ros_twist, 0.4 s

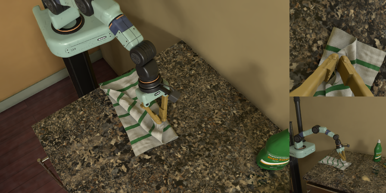R 515 117 49, 37 1 -93, 12 -99 4, 0. Camera 904 -92 827, -51 22 -83, 46 89 -5

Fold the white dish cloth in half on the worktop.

twist: {linear: {x: 0.035, y: -0.128, z: 0.063}, angular: {x: 0.10, y: -0.11, z: 0.18}}
gripper: {position: 0.000}
